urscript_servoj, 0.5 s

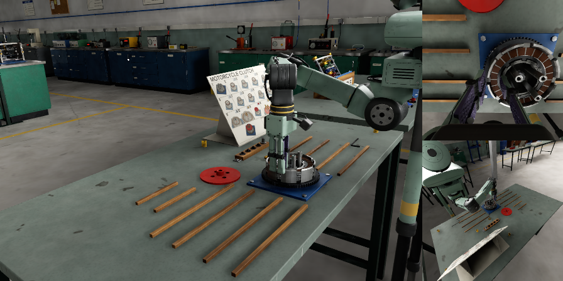R joints -1 109 -77 118 113 -92 121, 404 365 78, 0 1 -100, 0 -100 -1, 29. Torso joints 606. Base. Camera -47 1216 468, 60 -73 -31, -78 -63 -4
servoj([-0.0159, 1.9011, -1.3479, 2.0580, 1.9643, -1.5985, 2.1130])
rq_move(193)
set_torso([0.606])
set_base([0.000, 0.000, 0.0000])

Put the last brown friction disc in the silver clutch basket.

servoj([-0.0185, 1.9136, -1.3254, 2.0419, 1.9854, -1.6179, 2.1092])
rq_move(198)
set_base([0.000, 0.000, -0.0002])
